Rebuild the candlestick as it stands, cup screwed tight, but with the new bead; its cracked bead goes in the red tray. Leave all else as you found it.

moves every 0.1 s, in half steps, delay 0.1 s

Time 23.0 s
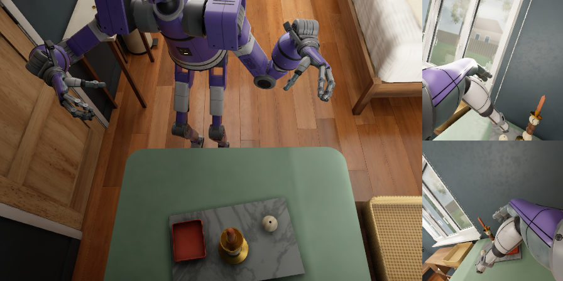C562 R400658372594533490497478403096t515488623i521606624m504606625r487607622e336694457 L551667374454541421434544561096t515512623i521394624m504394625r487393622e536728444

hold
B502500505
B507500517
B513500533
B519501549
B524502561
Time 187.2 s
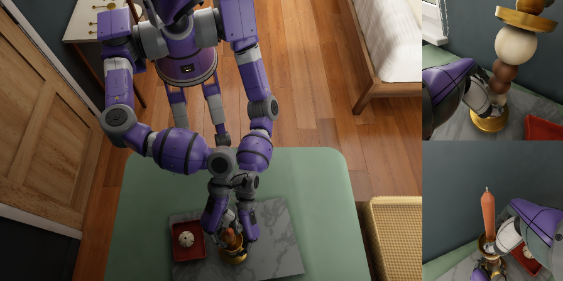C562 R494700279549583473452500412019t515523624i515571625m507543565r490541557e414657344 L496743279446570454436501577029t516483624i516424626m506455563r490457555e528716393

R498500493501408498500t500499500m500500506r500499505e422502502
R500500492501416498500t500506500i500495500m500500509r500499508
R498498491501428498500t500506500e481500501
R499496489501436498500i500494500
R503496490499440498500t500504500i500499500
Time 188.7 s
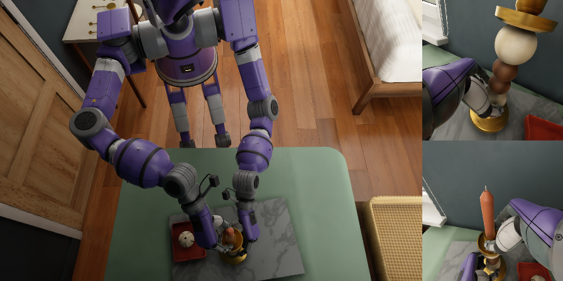C562 R494700279555582486475500403011t515529624i516566625m507543567r490541558e409658344 L496743279446570454436501577029t516483624i516424626m506455563r490457555e528716393

R507500506500610500500t502519494i502481494m500500497r500501498
R507500506498600501500t503519494m500501498
R507500504499586502500r500501499
R506500502499574502500
R503500503501550502500
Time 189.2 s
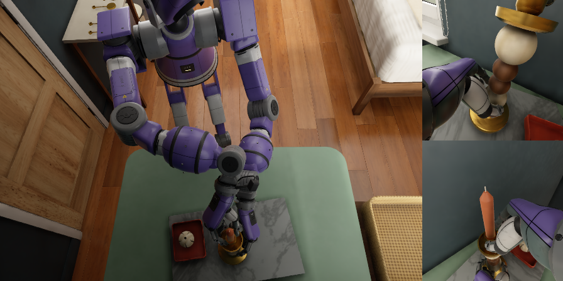C562 R495700279527582449411500454011t513528624i515566625m507544563r490542556e441658350 L496743279446570454436501577029t516483624i516424626m506455563r490457555e528716393

hold
R498500499500504500500
R498500499
hold
Rt504515496i502485496m500501499r500501500
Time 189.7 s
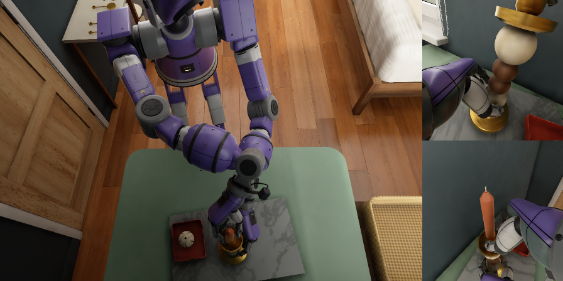C562 R495700279518582445405500468012t514528624i515566625m507544563r490542556e447659352 L496743279445570454436501577029t516483624i516424626m506455563r490457555e528716393

Rt502506499i501494499m500500499r500501500
R498500499500496500500t500499500i500501500m500499500r500499500
R497500497500472500500t500499500m500499501r500499500
R493502494500444500500t500499500i500502500
R492502493502426501500t500498500i500502500
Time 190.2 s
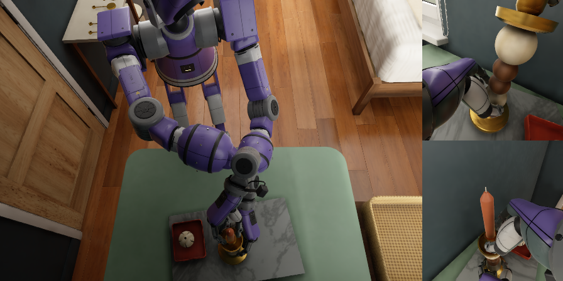C562 R495700279528582449413500451015t514526624i515568625m507544563r490542556e436658348 L496743279445570454436501577029t516483624i516424626m506455563r490457555e528716393

R492502493502408501500t500498500i500503500
R494500492502392501500t500498500
R494502492502394499500
R496502493502404499500m500500504r500499504
R500502494501414498500t501500500m500500506r500499505
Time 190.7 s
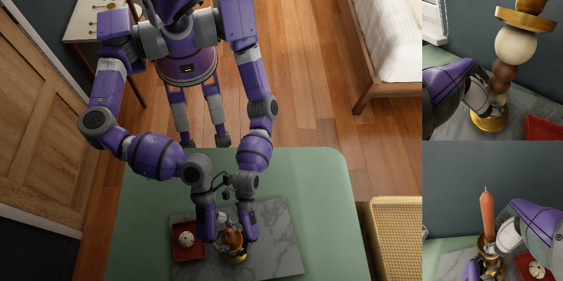C562 R494701279555583488478501403019t514523624i515571626m507544565r490542557e407658344 L496743279446570454436501577029t516483624i516424626m506455563r490457555e528716393

R500498492499424498500t501500500m500499507r500500506
R501496490499434498500m499500506r500499506
R501498488501438498500m499499503
R502500492501448498500t500504500i500495500m500501503r500499503
R501500496499468498500t500505500
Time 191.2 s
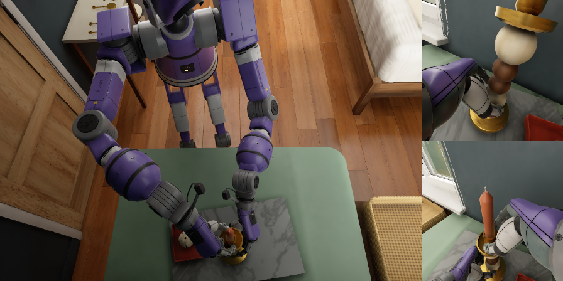C562 R494700278553582522538501407016t515525624i515569626m506543574r490540566e407663344 L496743279446570454436501577029t516483624i516424626m506455563r490457555e528716393

Rt500505500i500494500 Lt501475495i502527493
Rt500504500i500499500
Rt500502500i500496499
Rt501509498i501488497m500500498r500500498
Rt502516495i503481494m500500497r500500497
Rt502519494i503479493m500500497r500500497
Rt502520494i504478493m500500497r500500497
Rm500500497r500500497 Lt500474494i502526493
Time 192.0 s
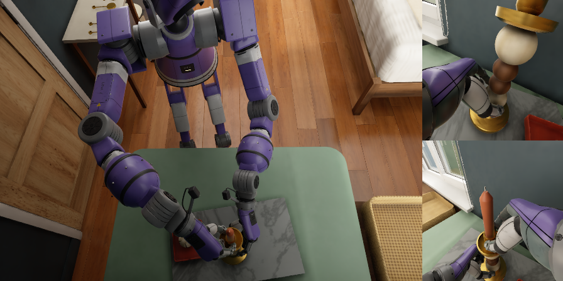C562 R494700278553582522540500408011t515529624i515566625m507544571r490540563e408664344 L496743279445570454436501577029t517484624i516424625m506455563r490457555e528716393

Rm500500497r500500497
Rm500500497r500501497
hold
Ri502479493m500500497r500501498
hold
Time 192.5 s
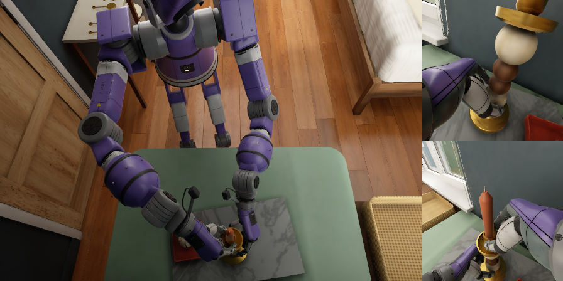C562 R494700278553582522539500408011t515528624i516566626m507544566r490541558e408664344 L496743279446570454436501577029t517484624i516424625m506455563r490457555e528716393

R502500501m500500497r500501498
hold
hold
R499500502502524501500
R498502506502548501500
R497502510500560500500e471470500
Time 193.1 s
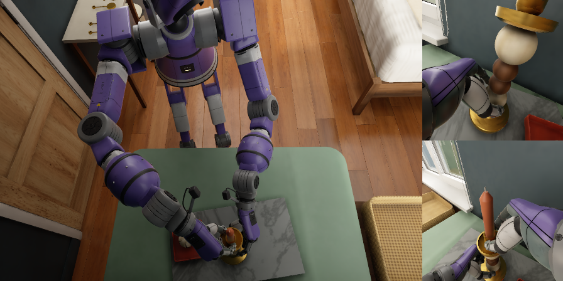C562 R494700278555582514524500403011t513529624i515566626m507544563r490542556e404660344 L496743279445570454436501577029t516484624i516424625m506455563r490457555e528716393

R500502508500564500500e492482500
R502502507500566500500t505518494m500501499r500501500
R502502507500568500500
R502502507500568500500
R503502505500570500500
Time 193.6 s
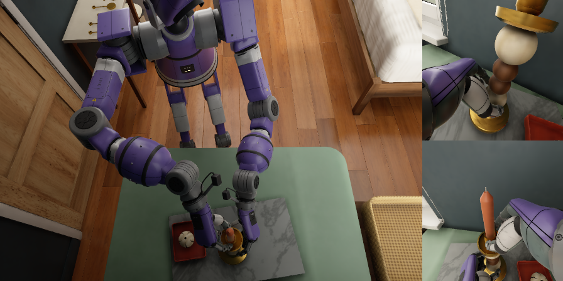C562 R494700279555582482469500405011t513529624i515566626m507545562r490543556e408657344 L496743279445570454436501577029t516484624i516424625m506455563r490457555e528717393

R505500506500570500500
R505500506499568502500
R503500505499554502500
R501500502501538502500t508519495
R501502502502528501500
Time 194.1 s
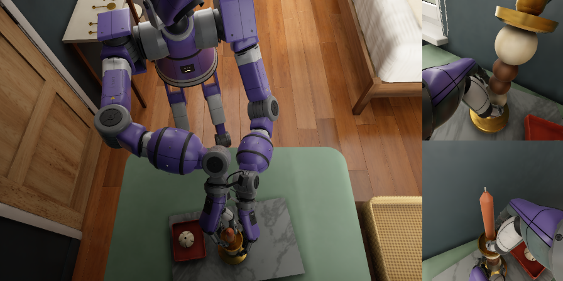C562 R495700279541582459429500430011t512529624i515566626m507545562r490543556e424656345 L496743279445570454436501577029t516484624i516424625m506455563r490457555e528717393

R502502501500524500500
R504502499500524500500
R505502497502524501500
R505502497502538501500
R507502498502554501500t510519494
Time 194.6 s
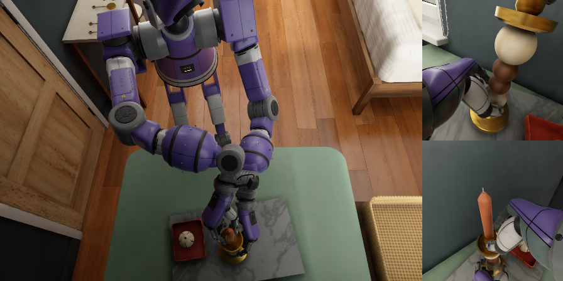C562 R495699280531582452416500446011t511529624i515565626m507545562r490543556e435657347 L496743279446570454436501577029t516484624i516424625m506455563r490457555e528717393

R501502498500498500500 L501502498500500500500
hold
hold
hold
hold
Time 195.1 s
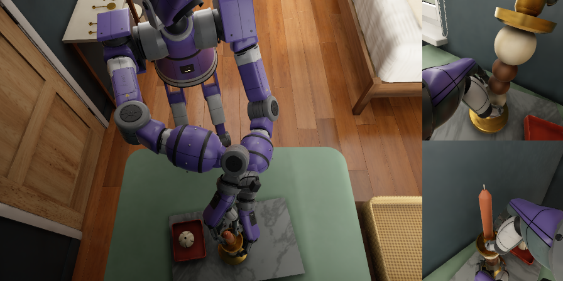C562 R494700280530581450414500449011t513529624i515565626m507545562r490543556e434657347 L496743279446570454436501577029t515483624i516424625m506455563r490457555e528716392

L500504500
R498500499500500500500
hold
R501500498
hold
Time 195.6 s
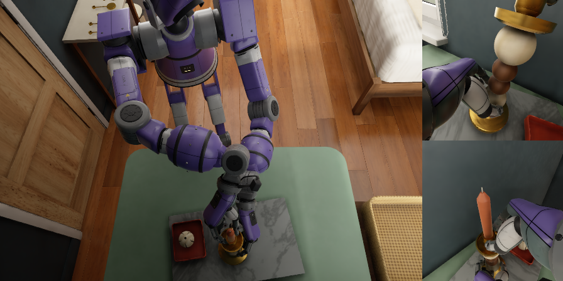C562 R495700280530581450414500448011t514529624i515565625m507545562r490543556e434657347 L497743279445570454436501577029t515483624i516424625m506455563r490457555e528716392

Rt509520494i503481493
Rt505510497i501490497
Rt499500500i500500501
Rt500499500i500501500 L499502502
Rt500499500i500501500
Rt501499500i500502499 L500502500
Rt501498500i500503500
Rt502492500i500508500m500499504r500499504
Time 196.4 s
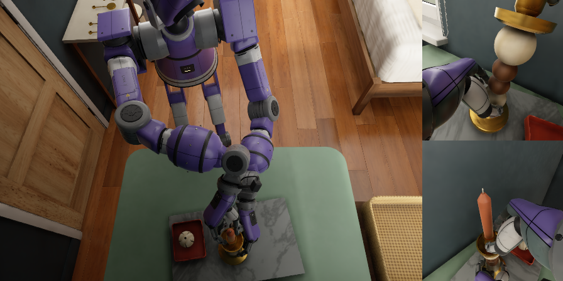C562 R495699280530581450414500449015t512526624i515568626m507545562r490543556e434657347 L497743279445570454436501577029t515483624i516424625m506455563r490457555e528716392

Rt503488500i500509500m500498507r500498506
Rt502492500m500499508r500498507
Rt501497500m499500506r500499505
Rm499500504r500499503
Rm500500503r500500502
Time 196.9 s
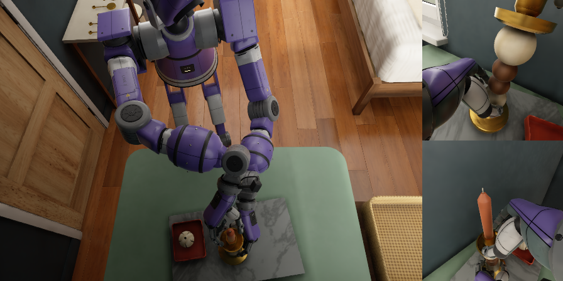C562 R495700280530582450414500449030t515516624i515577626m506543572r490541564e434657347 L497743279445570454436501577029t515483624i516424625m506455563r490457555e528716392

Rm500500502
Rr500500501
Lt501487498i501514497
Lt499500500i500501500
Lt500501500i500499500
Lt500501500i500499500
L500500500t500502500i500499500
Lt500502500i500498500
Lt500508500i500492500m500501504r500501504
